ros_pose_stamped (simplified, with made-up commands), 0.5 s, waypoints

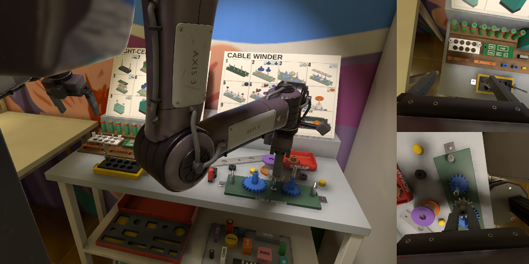R 349 -404 80, 0 0 -100, -98 20 0, 16. L 409 218 184, 34 0 -94, 0 -100 0, 110. Base. Camera -238 -291 457, 89 16 -43, 19 -98 1
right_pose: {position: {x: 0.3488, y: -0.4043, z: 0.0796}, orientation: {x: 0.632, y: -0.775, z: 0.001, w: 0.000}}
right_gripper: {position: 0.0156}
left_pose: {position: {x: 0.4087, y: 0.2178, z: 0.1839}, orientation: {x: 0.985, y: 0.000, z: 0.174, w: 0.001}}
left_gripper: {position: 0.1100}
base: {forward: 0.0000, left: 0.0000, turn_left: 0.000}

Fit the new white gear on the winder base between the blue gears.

right_pose: {position: {x: 0.3484, y: -0.4043, z: 0.0686}, orientation: {x: 0.672, y: -0.741, z: 0.000, w: 0.001}}
right_gripper: {position: 0.0000}
left_pose: {position: {x: 0.4087, y: 0.2177, z: 0.1840}, orientation: {x: 0.985, y: 0.000, z: 0.174, w: 0.001}}
